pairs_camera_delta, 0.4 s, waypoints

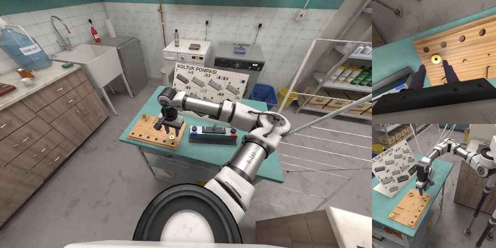R -71 46 652, 0 66 75, -94 -25 22, 43. Camera 1462, 0 -66 -75

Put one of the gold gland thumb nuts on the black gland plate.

position x=-8 y=+10 z=+11 rotation rx=+0.0 ry=-1.6 rz=-1.9
